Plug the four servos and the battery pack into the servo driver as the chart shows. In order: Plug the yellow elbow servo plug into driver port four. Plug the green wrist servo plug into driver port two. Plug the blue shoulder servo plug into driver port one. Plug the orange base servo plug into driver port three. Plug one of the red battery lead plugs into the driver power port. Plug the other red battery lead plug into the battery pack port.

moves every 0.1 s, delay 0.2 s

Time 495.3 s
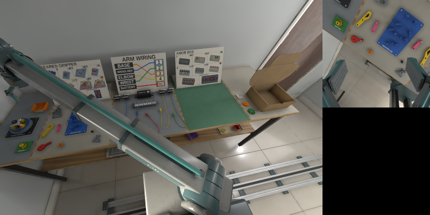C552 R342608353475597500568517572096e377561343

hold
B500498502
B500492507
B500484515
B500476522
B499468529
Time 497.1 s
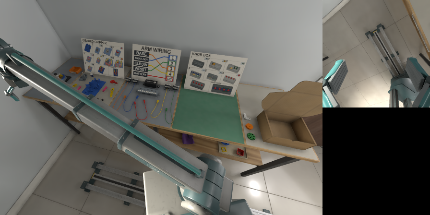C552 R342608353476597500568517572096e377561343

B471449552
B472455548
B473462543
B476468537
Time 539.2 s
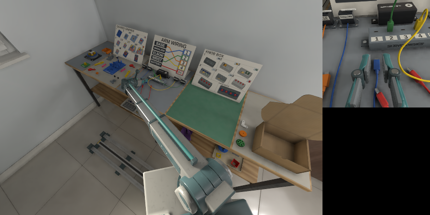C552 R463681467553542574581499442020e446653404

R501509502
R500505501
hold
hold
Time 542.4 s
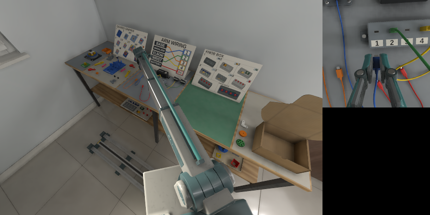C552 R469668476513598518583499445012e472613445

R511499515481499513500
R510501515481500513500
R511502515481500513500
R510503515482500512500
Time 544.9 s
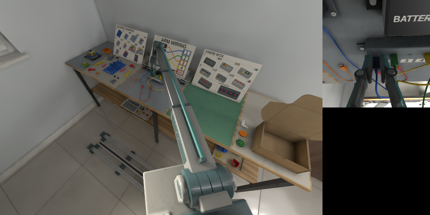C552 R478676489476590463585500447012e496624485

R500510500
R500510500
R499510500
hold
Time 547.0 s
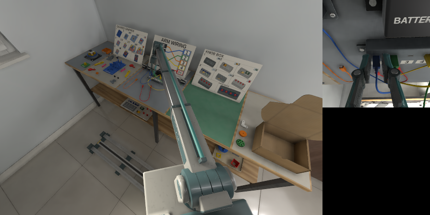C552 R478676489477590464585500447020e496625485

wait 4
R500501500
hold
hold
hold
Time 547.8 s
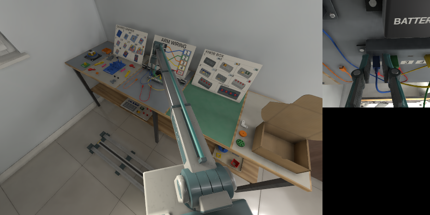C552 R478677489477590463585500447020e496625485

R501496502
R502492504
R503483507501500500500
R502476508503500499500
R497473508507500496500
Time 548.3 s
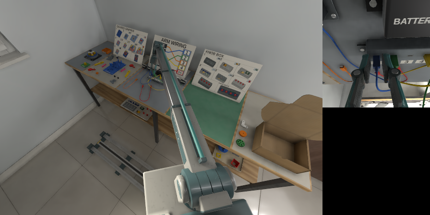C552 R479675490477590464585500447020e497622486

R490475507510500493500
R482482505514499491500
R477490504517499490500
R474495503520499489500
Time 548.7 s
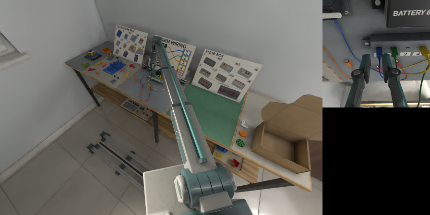C552 R477666493482594472585500447020e490612483

R472497503520499489500
R472499503520499488500
R472500503520500488500
R473500500520500488500
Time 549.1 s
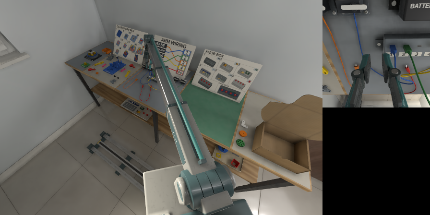C552 R468664494496600495585501448020e475608471

R474501498520499489500
R476502493520499489500
R477503487520499489500
R479504481520499488500
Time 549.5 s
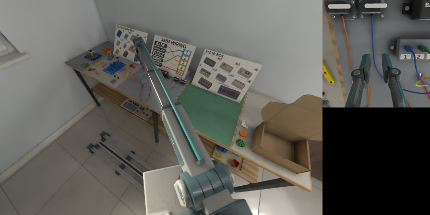C552 R458664494510597520586501449020e459610457

R480505478520499488500
R481505477520499488500
R481506476520499489500
R482506476520499489500
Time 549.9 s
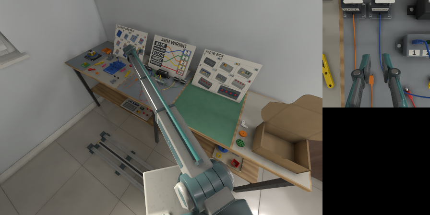C552 R450665487524587543587501450020e446618438

R482507477520499489500
R482509478520500488500
R482512480520500488500
R484515484518500489500
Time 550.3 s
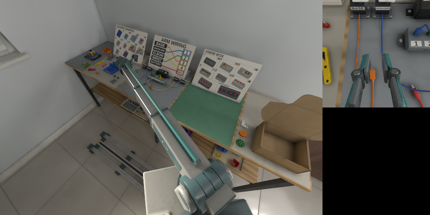C552 R444668479535569563587501451020e436629420

R486517488516499491500
R490515492513499493500
R493511494509499495500
R496505497
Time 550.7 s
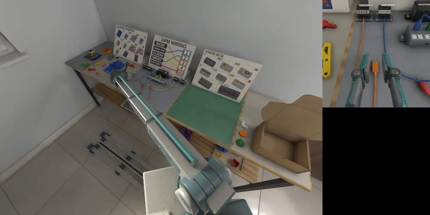C552 R438673473542549577588500452020e428644409

hold
hold
hold
R502504502
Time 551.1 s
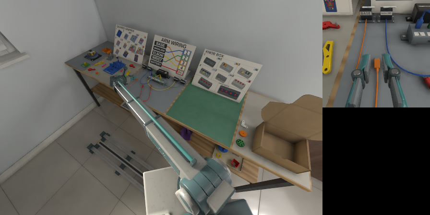C552 R436675472543542580588500452020e427647407

R503508504
R505514508
R506518510
R506520510
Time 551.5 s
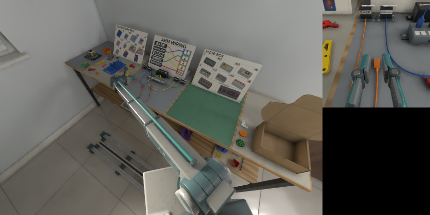C552 R437678473543543580588500452020e427650408

R504519507
R502514504
R501508502500501499500
hold
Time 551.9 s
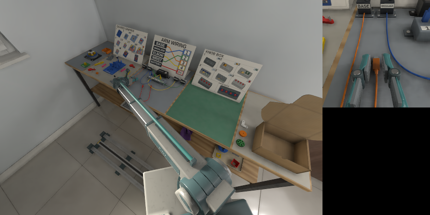C552 R439684476543543580588500452020e429655411

R500502500500500500500
hold
R500500500500500500480
hold
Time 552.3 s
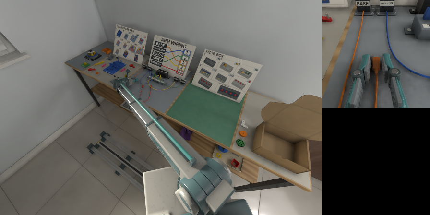C552 R439685477544542579588500452020e429657411

hold
hold
hold
hold
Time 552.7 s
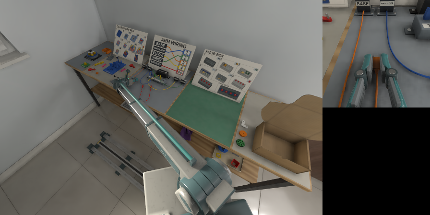C552 R439685477544542579588499452012e428656412

hold
hold
R500497499499500501500
R499492498498500502500
R499483497495500503500
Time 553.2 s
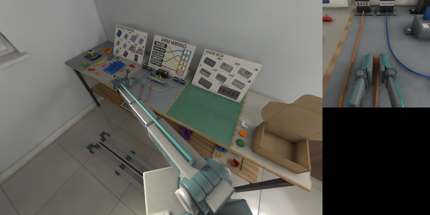C552 R439685477544542579588499452012e428656411

R499475496492500504500
R501467497489500506500
R504462498486500508500
R508458500483501510500
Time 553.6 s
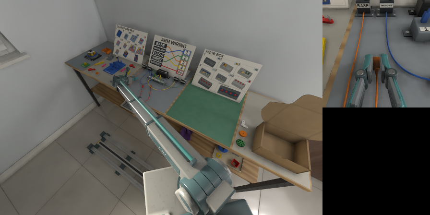C552 R439679475542550576588500452012e430645412

R510457502481501511500
R514459503480501512500
R517462503480501512500
R525469503480501512500
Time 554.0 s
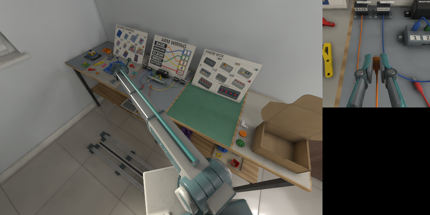C552 R442663475535569563587500451012e436621420

R531477503481501511500
R537484503481500511500
R541488503480500511500
R544492503480501512500
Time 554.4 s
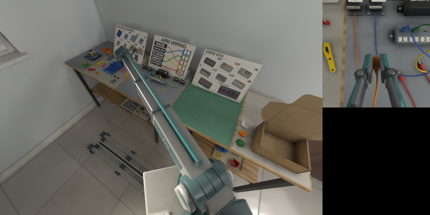C552 R451653476524587543586501450012e451604431

R545494503480501512500
R545496503480501511500
R545498503480501511500
R544500503480501511500
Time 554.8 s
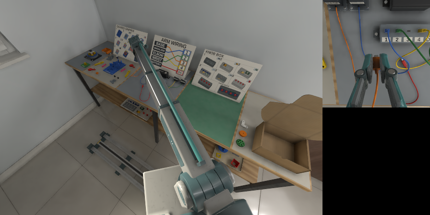C552 R467650477511597520586501449012e472597444

R543503503480501511500
R537509503481501511500
R530517503482501510500
R522527503483501510500
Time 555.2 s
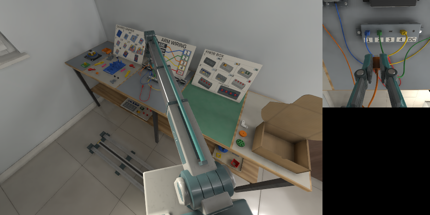C552 R483650478497600495585500448012e493597459

R515534503484500509500
R510537503486500508500
R507537502488500507500
R505532501491501505500
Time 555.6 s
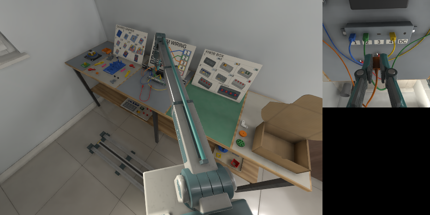C552 R490660479484595474585500447012e504609471

R503526501494501504500
R502518501
R501511500499500501500
hold
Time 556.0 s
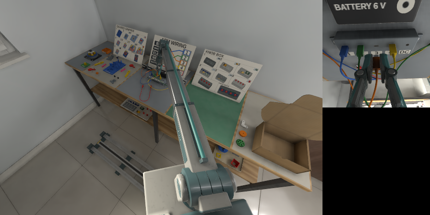C552 R492671480478591464585499447012e508621475

hold
hold
hold
hold
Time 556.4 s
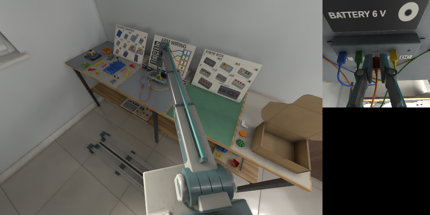C552 R492673480478590464585500447012e508622475

R500501501
R500502501
R500504501499499500500
R500505501
R500506500
R500506500
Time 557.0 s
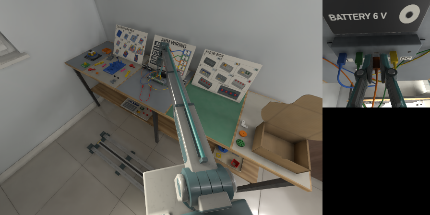C552 R492674480478590463585499447012e508623476

R500506500
R500507500
R500508500
R500510500
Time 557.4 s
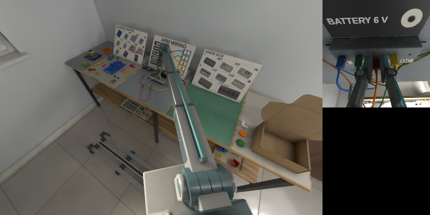C552 R492676480478590463585499447012e508624477

R500511500
hold
R500506500
R500504500
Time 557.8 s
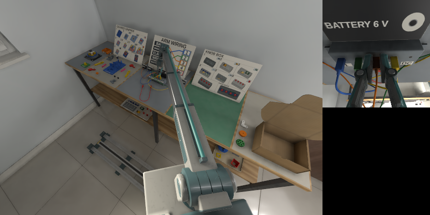C552 R492677480477590462585499447012e508626477

R500502500
R500500500
R500499500
hold
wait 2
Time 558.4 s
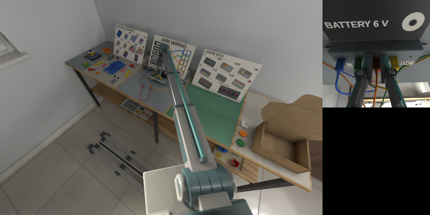C552 R492677480478590463585499447012e508625476

hold
R500498501
hold
hold
R500500500
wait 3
R500500500500500500510
R500500500500500500508
hold
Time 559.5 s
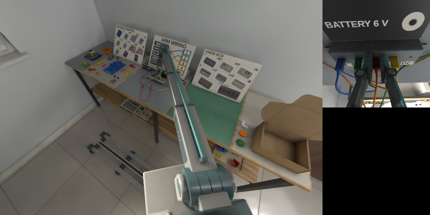C552 R492677480478590463585499447012e508625476

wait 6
R500501500
hold
hold
hold
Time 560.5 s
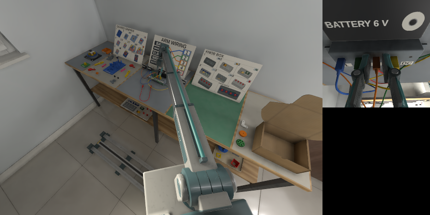C552 R492677480478590463585499447020e508625476

R501494502
R503487504
R505478508
R507472511
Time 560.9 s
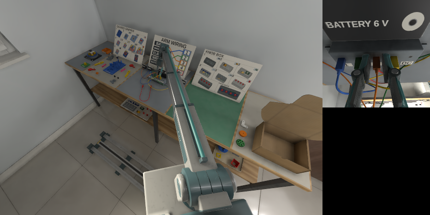C552 R493675481478590463585499447020e508624477

R507467510502500499500
R506465506504499498500
R504469495509498497500
R503477484514497496500
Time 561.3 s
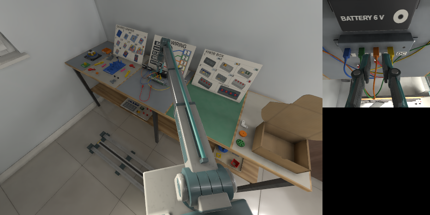C552 R495664484479591465585500448020e510613479

R503486473518496495500
R503493467520495494500
R504497465521495493500
R504499464521494493500
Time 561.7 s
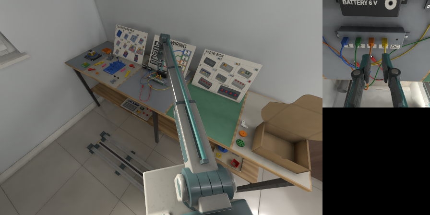C552 R496657476486598483588505452020e508604461

R503500464522494493500
R502500464522494493500
R498501466522495493500
R492501469521495493500
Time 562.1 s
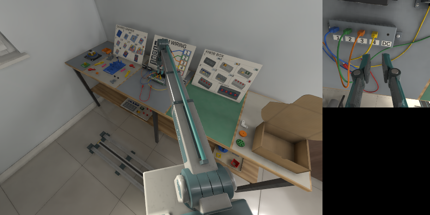C552 R497657463495599509592509461020e505603433

R484503472521495493500
R479504474522495493500
R475505475522495493500
R474506476522494493500
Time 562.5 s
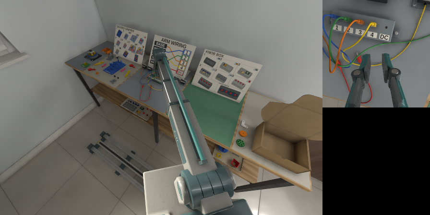C552 R493658452502593536595510469020e498607408

R473507476521494494500
R474507477521494494500
R476510478521495494500
R479515480522495493500
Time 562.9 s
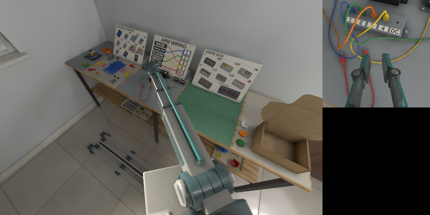C552 R483661444506580560597509479020e488616386

R484523482522495493500
R488528485522494493500
R492531488520494494500
R494530490518495495500
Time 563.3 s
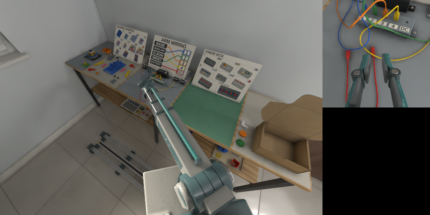C552 R477668437508560580599504487020e483632369

R496524492513496496500
R497517495509497497500
R499509497
hold
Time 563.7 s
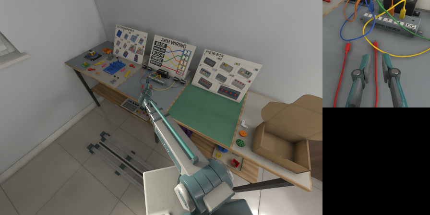C552 R475677434506544590600501493020e483647361

hold
hold
R500504502
R500508504
R500514508
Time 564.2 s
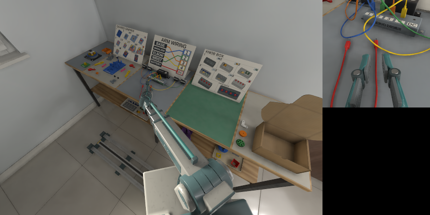C552 R475678434506542590600500493020e483649361

R500517512500501500500
R500515517
R501510522
R502504525
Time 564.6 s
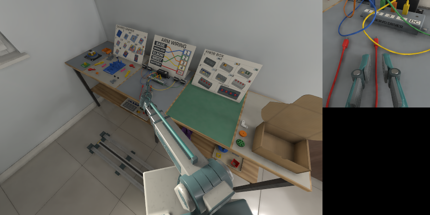C552 R475683437507542590600500493020e482653365

R502501526
R502500525
R502501522
R502501516
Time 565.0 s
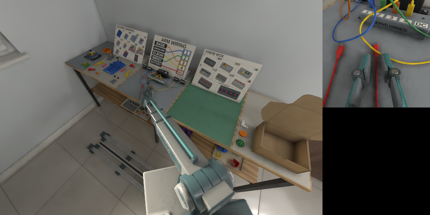C552 R475685446507542590600500492020e482654374

R501501510
R500500505
hold
hold
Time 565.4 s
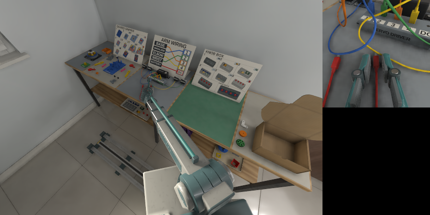C552 R476685451507542590600500492020e482655378

R500500500500500500480
hold
hold
hold
hold
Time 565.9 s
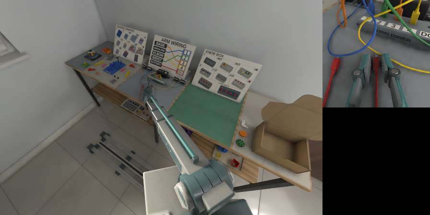C552 R476685452507542590600500492014e482655378

hold
hold
hold
R499500496
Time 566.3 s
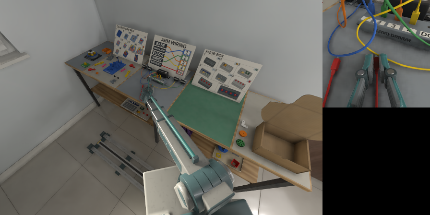C552 R476685452507542590600500492010e482655378

R499499491
R498498482
R499497475
R499493470498500500500
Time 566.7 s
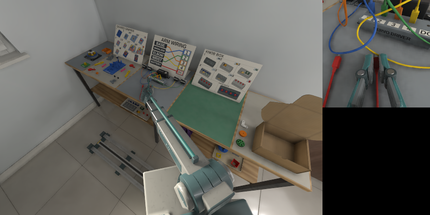C552 R475685449507542590600500492010e482654375

R501489470496501501500
R503481476491503503500
R506474484487504504500
R508470494483505505500
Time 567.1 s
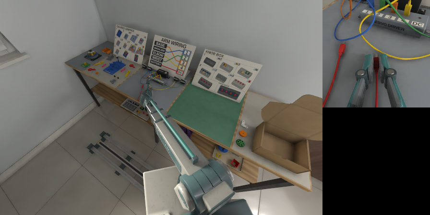C552 R476681438508547588600501491010e483649367

R508469501480505506500
R508472507479505507500
R508474511478505507500
R511479515479506507500
